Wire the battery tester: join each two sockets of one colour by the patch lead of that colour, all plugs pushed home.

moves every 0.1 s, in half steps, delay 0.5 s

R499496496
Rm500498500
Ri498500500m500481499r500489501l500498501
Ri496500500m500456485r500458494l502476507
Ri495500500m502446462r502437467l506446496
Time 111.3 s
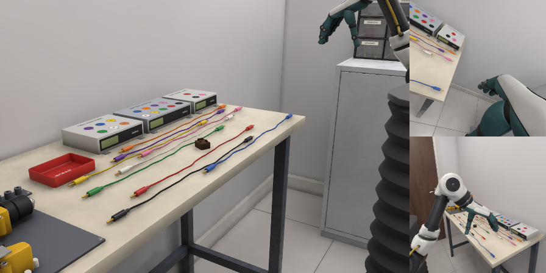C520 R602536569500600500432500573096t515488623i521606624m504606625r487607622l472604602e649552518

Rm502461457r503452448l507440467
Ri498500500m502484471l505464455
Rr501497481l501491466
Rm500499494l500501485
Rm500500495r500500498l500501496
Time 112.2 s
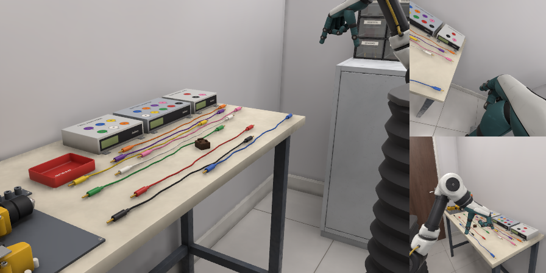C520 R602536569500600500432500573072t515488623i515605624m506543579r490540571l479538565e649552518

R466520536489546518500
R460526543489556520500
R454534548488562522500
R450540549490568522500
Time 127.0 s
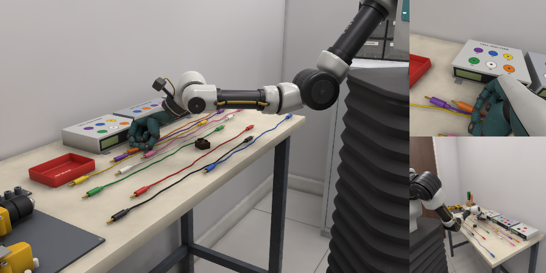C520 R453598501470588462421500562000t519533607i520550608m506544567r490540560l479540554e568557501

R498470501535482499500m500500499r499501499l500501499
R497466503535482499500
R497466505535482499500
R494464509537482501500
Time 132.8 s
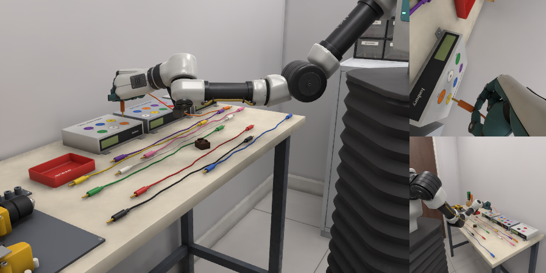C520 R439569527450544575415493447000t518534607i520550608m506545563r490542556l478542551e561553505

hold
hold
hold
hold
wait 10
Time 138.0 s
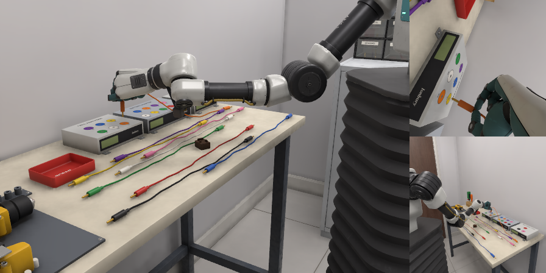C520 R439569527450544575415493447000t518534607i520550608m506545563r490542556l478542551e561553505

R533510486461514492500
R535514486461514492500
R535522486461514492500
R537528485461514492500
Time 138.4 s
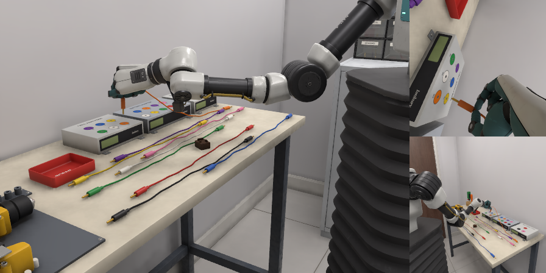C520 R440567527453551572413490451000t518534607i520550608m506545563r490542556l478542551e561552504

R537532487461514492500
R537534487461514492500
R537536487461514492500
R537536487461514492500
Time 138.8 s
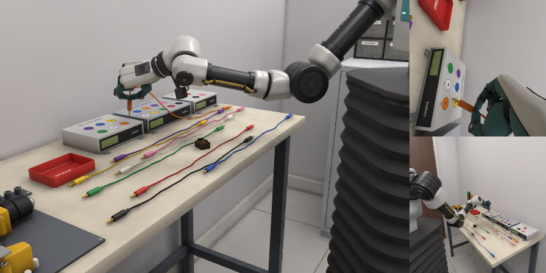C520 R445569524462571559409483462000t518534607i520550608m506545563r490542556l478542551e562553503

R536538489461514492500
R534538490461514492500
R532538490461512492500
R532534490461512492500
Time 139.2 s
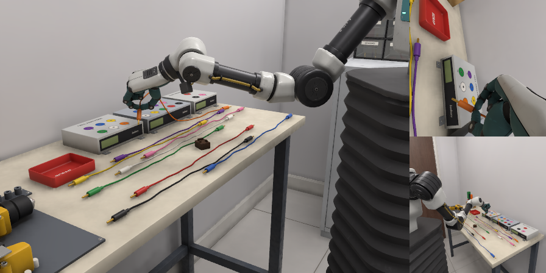C520 R453576521471587541405480476000t518534607i520550608m506545563r490542556l478542551e566556505

R529532493460514494500
R526528495460514494500
R522526495461514492500
R520522495461512492500
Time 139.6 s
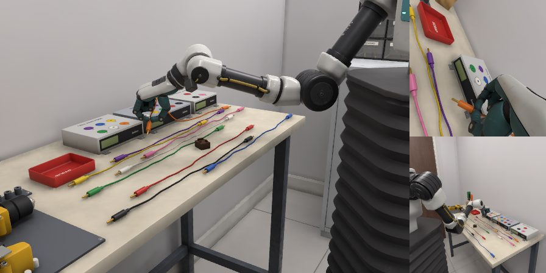C520 R459585518479596519402480491000t518534607i520550608m506545563r490542556l478542551e570560508

R518520496461512492500
R515518498461514492500
R513514499461514492500
R511510499463512492500
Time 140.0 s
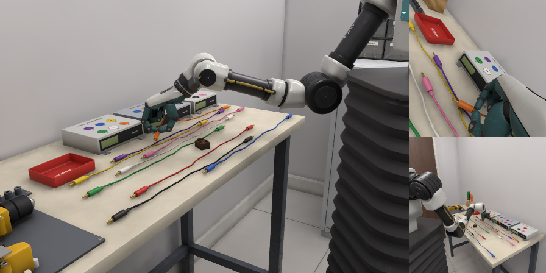C520 R465592516484599494401485505000t518534607i520550608m506545563r490542556l478542551e575562513

R508504500476508496500
hold
hold
R501496498500500500500
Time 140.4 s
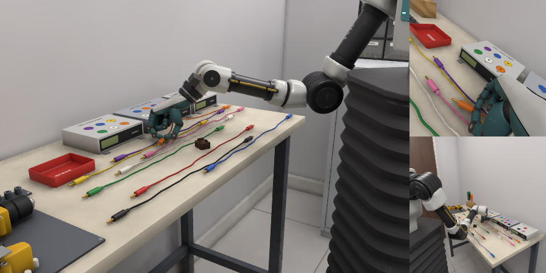C520 R468596514488594469402493516000t518534607i520550608m506545563r490542556l478542551e577564519

hold
hold
hold
hold
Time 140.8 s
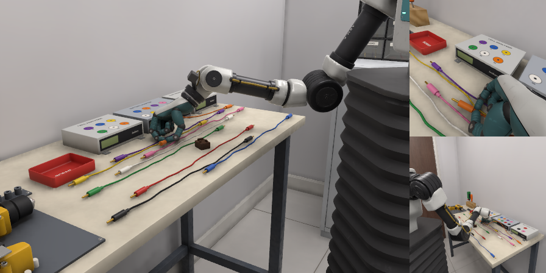C520 R470598514489588454403500523000t518534607i520550608m506545563r490542556l478542551e579564523

Rt500507495i502493494m500500501
Rt500502498i500502498m500499505r500500502l500500502
Rt499496499i499512499r500498507l501497505
Rt499493501i498515500m500499506r500498505l501497507
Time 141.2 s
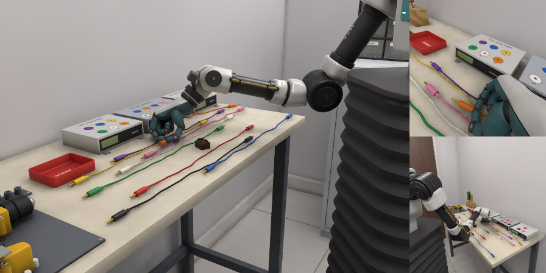C520 R470598514489588453403500523000t518534607i520550608m506545563r490542556l478542551e579564523

hold
Rt499497500m500500506r500500502l500500504
hold
Rt500500499r500500502
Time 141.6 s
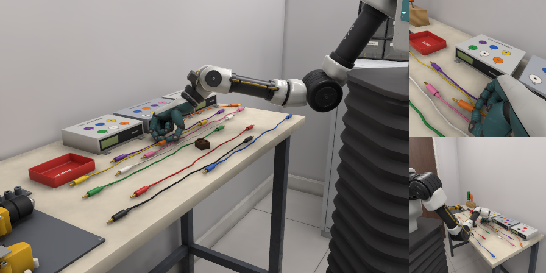C520 R470598514489588453403500523000t519534606i519551608m506544564r490542557l478542551e579564523

Rr500500502l501500500
Rr500500502
R502494499
R502490499
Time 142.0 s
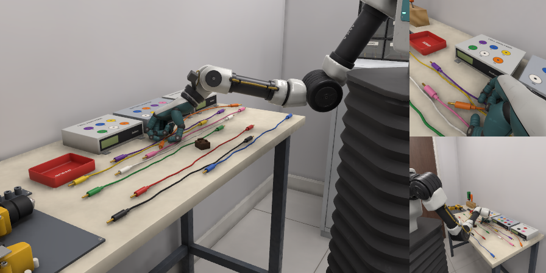C520 R470598514489588453403500523012t517528607i517566608m506543571r490540562l478539558e579564523

R502488499
hold
hold
hold
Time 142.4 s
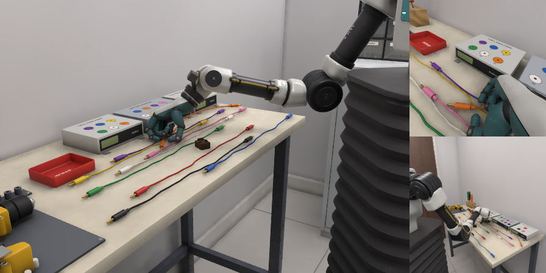C520 R470598514489588453403500523012t517528606i517566608m506543574r490540565l479539560e579564523

R501496496500492500500t500502500i500498500
R498498493500482500500t501504499i501496498m500500498r500500499l500500499
R496500493499472502500t500501500i500498499m500501500r500500501l501500500
R496502493499468502500i500500501m500500501r500500501l500500501
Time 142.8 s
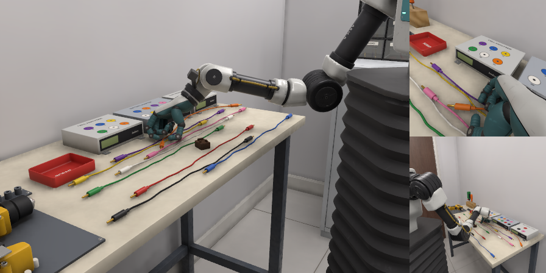C520 R470597514489588453403500523012t517528606i517566608m506543574r490540566l479539560e579564524

R498500493500472500500i500501501
R500500494500482500500
R501498496500490500500
R502500499l500500499
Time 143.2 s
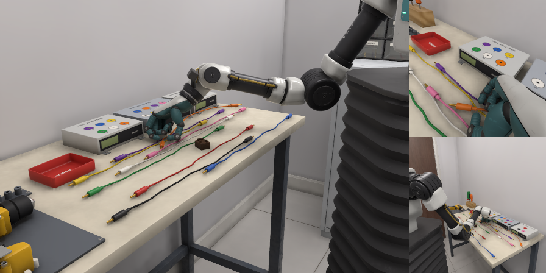C520 R469597513493588453401500516008t518530606i518564607m506543573r490540565l479539559e577563524

R502500499
hold
R502502499
hold
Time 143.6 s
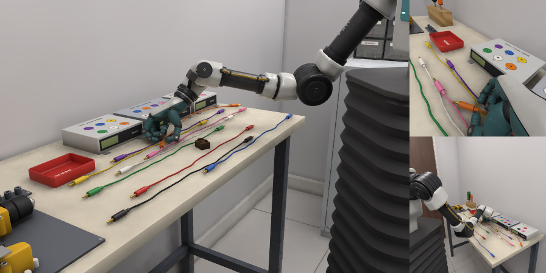C520 R469598512500588452400500499010t517529606i518564608m506543574r490540566l478539560e573560527

R502496499i499501501
hold
hold
hold
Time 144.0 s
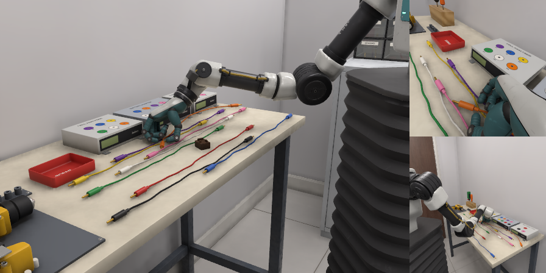C520 R469598512501588452400500498010t517529606i518564607m506543574r490540566l478539559e572560527

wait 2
Rt500504500i500496500
R502500499t500505500i500495500
hold
Ri501495500
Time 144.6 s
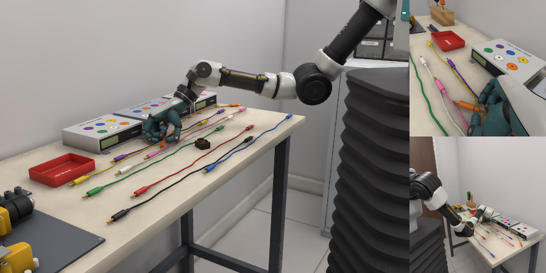C520 R469598512501588452400500498010t517529606i518565608m506543574r490540566l478539559e572560527

Rt500501500i500500499
Rt500501500i500501500
Rt500498500i500498500
Rt501500499i501495499m500500497r500500498l501500498
Rt500503500i500495500m499500500r501500500l501500500
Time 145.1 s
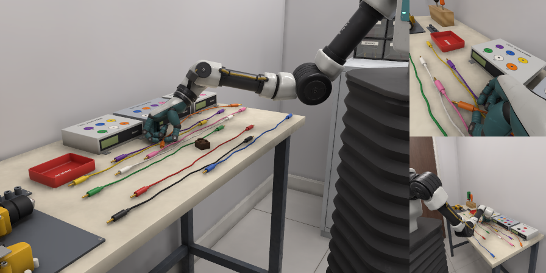C520 R469598512500588452400500498003t517534606i518561608m506543574r490540566l478539559e572560527

Ri500495500m500500501r500500501
Rt500503501i500496501r500500501l500500501
Rt500502500i500500501
R502500499t500499499i500499499
Rt500502498i501496498m500500497r500500497l500500498
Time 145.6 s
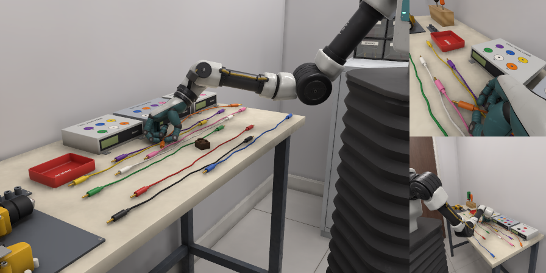C520 R469598512501588452400500498002t518534606i519559607m506543573r490540565l479539558e573560527

Ri501495498l501500497
Rm500500497r500500497
Rm500500497r500500497l501501497
Rm500500497r500500497
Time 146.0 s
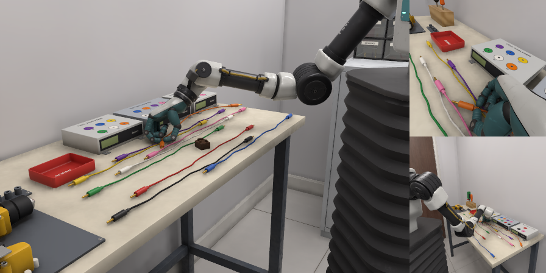C520 R469598512501588452400500498000t518538606i519557608m506543574r490540566l479539559e572560527

Rt500502499m500500497r500500497l500500498
Rm500500497r500500497l500500498
Rm500500497r500501498
Rt500503499i500496499m500501498l500501499
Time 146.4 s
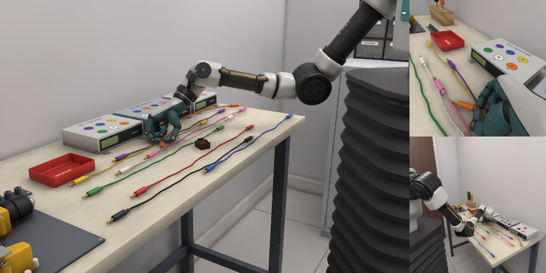C520 R469598512501588452400500498000t518538605i519555607m507543571r490540563l479539557e572559527

R502494499t501506497i501494497m500501498r500501499l500501499
R501488498502500501500t501507497i501493497m500501498r499501498l500501499
R499480498513498506500m500501498l500501499
R495472497527494509500t501505498i501495498r500501498l500501499
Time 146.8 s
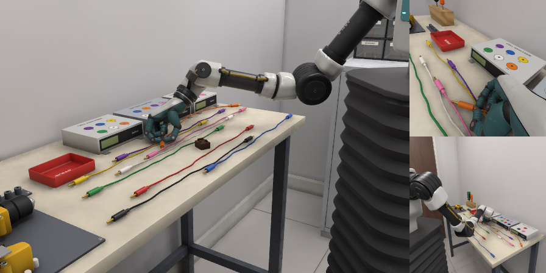C520 R469598512501588452400500498000t518538605i519555607m507543567r490540559l479540553e572559527

R490466497536492512500t500503499i500497499r500501499
R488464499538490512500m500500501r500501500
R483462502540490515500l501499501
R482462506538490514500i501497498m500499501r500500501
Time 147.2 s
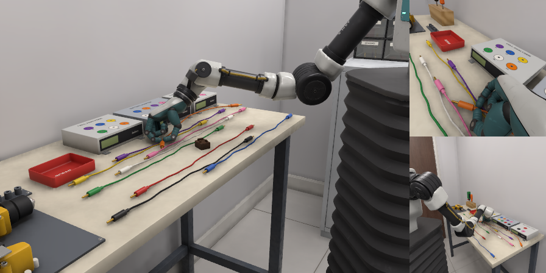C520 R469598512501588453400500498000t518538606i519554608m507545564r490541557l478541552e572559527

R478458506538492514500
R473456507538492512500
R471454509540492513500
R468454510540492513500
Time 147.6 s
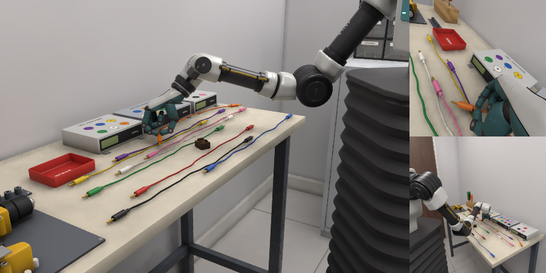C520 R466592513496597474401493492000t517537606i519554608m507545564r490542557l478542551e571560522

R468456510538492512500
R468458512538490512500
R468460512538490514500
R468462512538492514500
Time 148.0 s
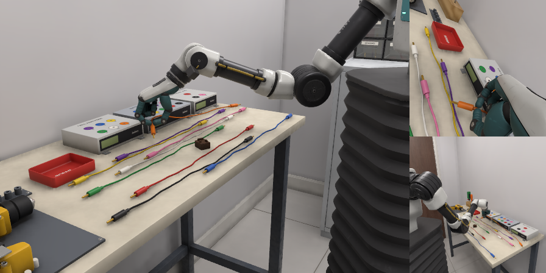C520 R461585516488599499402488483000t517537606i519554608m507544564r490542558l479541552e568558515

R468464510538492514500
R468468510538492512500
R472474511538492512500
R475476510538490514500
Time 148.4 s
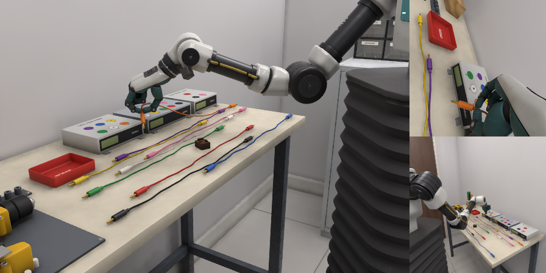C520 R454577519479595524405485474000t517537606i519554608m507544564r490542558l479541552e563555510

R477484508538490514500t501504498i500496498m500500501
R479486509538492514500
R481494507538492512500
R484502506540492513500
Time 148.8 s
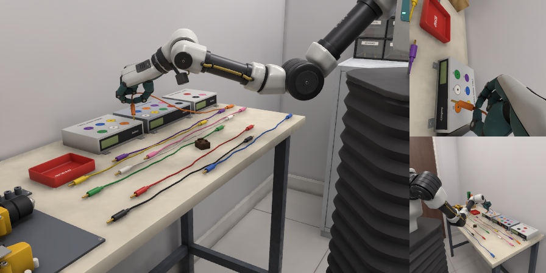C520 R447570523469584545408485465000t517537606i519554608m507544564r490542558l479541552e560552506

R491510502538492514500
R498514499536492514500
R503508497525492509500
hold
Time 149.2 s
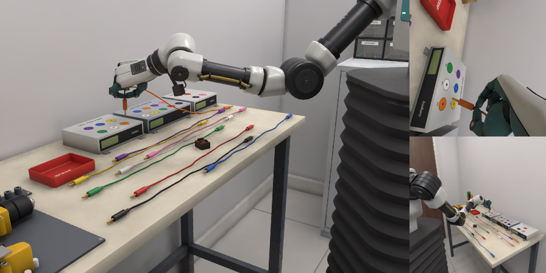C520 R441567526459567562411487456000t518537606i519554608m507544565r490542558l479541552e559551504

hold
hold
hold
hold
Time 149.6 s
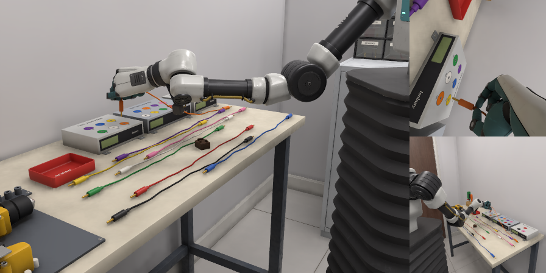C520 R439569527451546574415493448000t518537606i519554608m507544565r490542558l479541552e561552504

R504502499
R506508500503502497500
R506514500
R507514498503500495500
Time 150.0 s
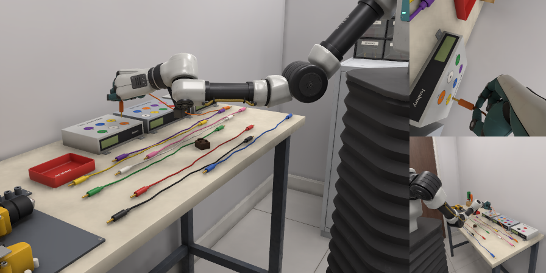C520 R439569527450544574415493447000t518537606i519554608m507544565r490542558l479541552e562553504

R505512497
R505508497
R503506497
R503506497
R502504494
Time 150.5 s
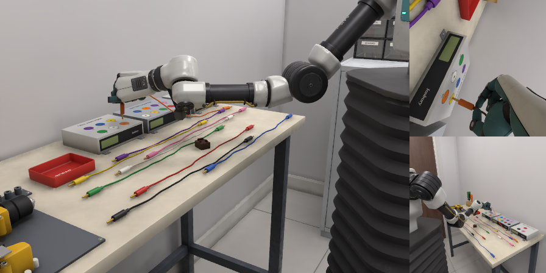C520 R440571527451544575415495448000t518537606i519554608m507544565r490542558l479541552e562553504

R500504492
R500502492
R502500494
hold
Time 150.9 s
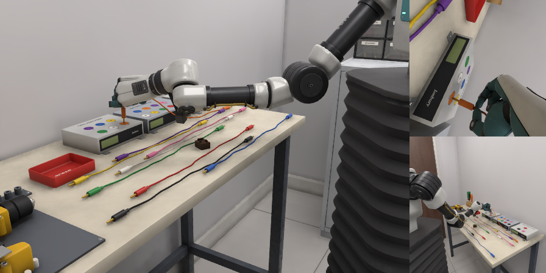C520 R440574527452544575415497447000t518537606i519554608m507544565r490542558l479541552e562553504

hold
hold
hold
hold
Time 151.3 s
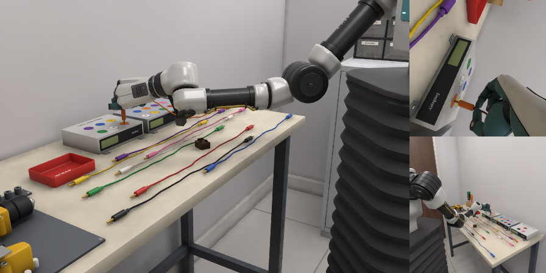C520 R440575526451544576415497447000t518537606i519554608m507544565r490542558l479541552e562553504

hold
R504504499
R504510499t501505498m500500499
Rt501505497i501495497r500500499
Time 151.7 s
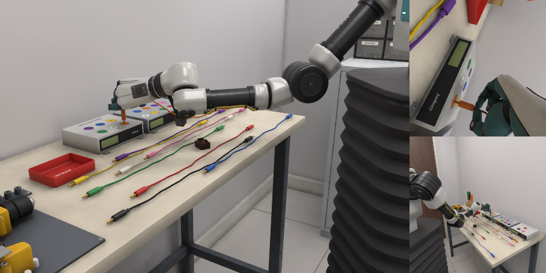C520 R440575525451544575415497447000t518537606i519554608m507544565r490542558l479541552e562553504

R502500501t501506497i501494497m500501498r500501499l500501499
R502502501501502498500t501507496i501493496
R502508501t502508496r500501499
R504516501t502509495i502492495
R506520502501500498500t502510495i502491495
R506524502
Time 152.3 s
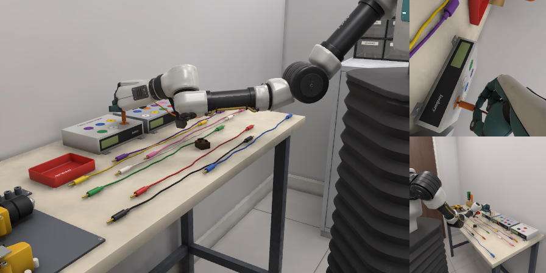C520 R440576525451544575415497447000t517538606i519554608m507544564r490542557l479541552e562553504

R506524502499500496500
R506532502
R506536502
R508538502
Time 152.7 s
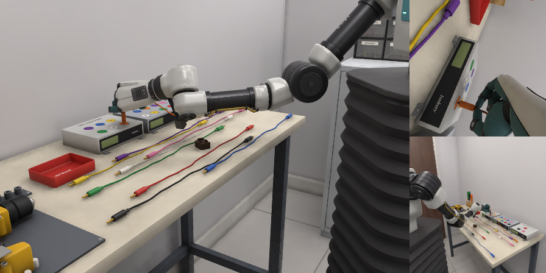C520 R440577525452544576415497448000t517538606i519554608m507545563r490543556l478542551e562553504

R506536502
R504522501501500496500
R502508501501500498500
R502506501
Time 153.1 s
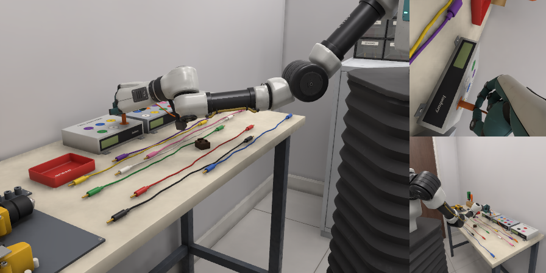C520 R440578525452544576415497448000t518538606i520554608m507545563r490543556l478542551e561553505

hold
hold
R502502499t501507496i501493496
R502498499502500501500t500502499i500497499
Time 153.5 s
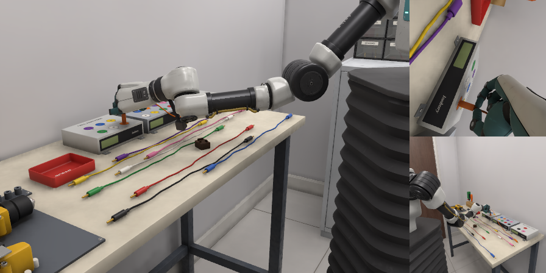C520 R440578525452544575415497447000t518538606i520554608m507545563r490543556l478542551e561553505

R503494497t500499500i500501500
R505490497t500497500i500504500
R510478494t500494501i500506500
R518462494499502502500t499491500i498510500m500499505r500498503l500498502
R534452505494510500500t499495500i498507500m500500506r500499503l500499503
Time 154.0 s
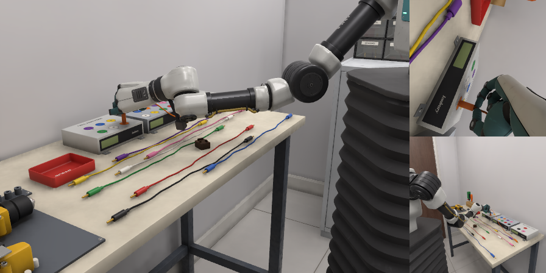C520 R440577525452544575415497447000t518538606i520554608m507545563r490543556l478542551e562553504

R550450522488520499500i498504500m500500506r500498507l500498506
R567458543484526498500m500500505
R577468560482528497500m500499505r500500503l500500503
R582482572484528498500r500500502l501500502
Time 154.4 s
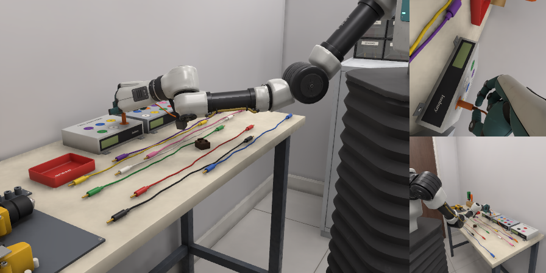C520 R441576525452544576415497447002t518534607i521558608m507545563r490543556l478542551e563554504

R583490578484528498500r500500502
R582496580484528498500
R578500579484528500500l500500501
R578504579484528500500
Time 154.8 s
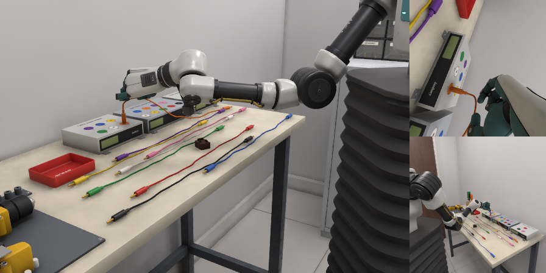C520 R449568529460549577410494457010t517529607i518565608m507544571r490541563l478539557e567557503

R578506581484530498500
R577506583482530497500
R575510582482528497500
R575512582484528498500
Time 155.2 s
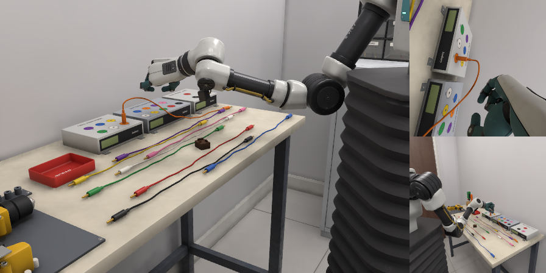C520 R466567544474559577404491475010t517530607i518565608m507544574r490541565l479539559e576563511

R574514582484526498500
R574514582484528498500
R573514584484528498500
R572514581484528498500
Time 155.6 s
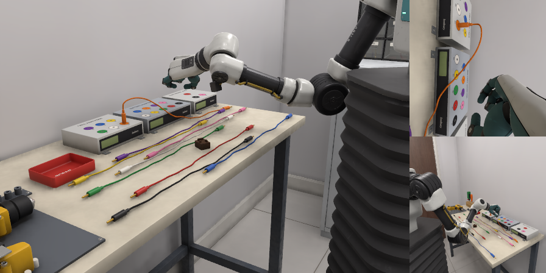C520 R481569559489568573401490494010t517530607i518565608m507544574r490541566l479539560e584566524

R565514575484526498500
R557514565482526497500
R548510554482528497500
R536506543484528498500
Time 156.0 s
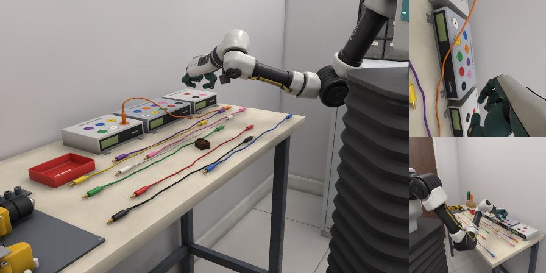C520 R496572576502576565401491514010t517530607i518565608m507544574r490541566l479539560e593564543

R525504531486526498500
R512502516490516499500
hold
hold
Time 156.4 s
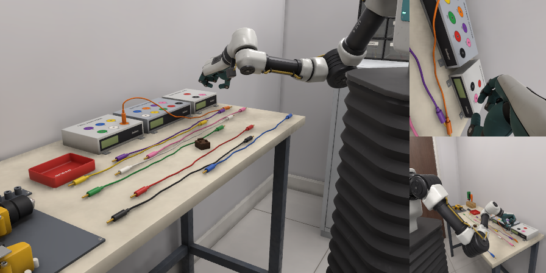C520 R510576590514583554405495532010t517530607i518565608m507544574r490541566l479539560e604553564

R501496498
hold
hold
R504514501t500499500i499501500
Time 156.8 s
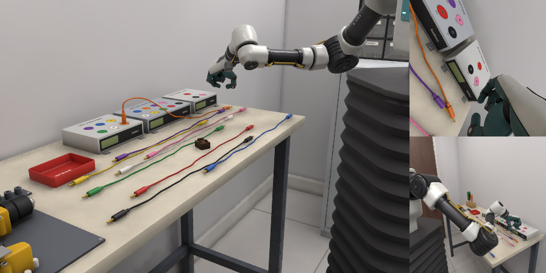C520 R515578597523588543412500547010t517530607i518565608m507544574r490541566l479539560e606545573

R505532503
R509548506498500499500
R507548506
R505546503
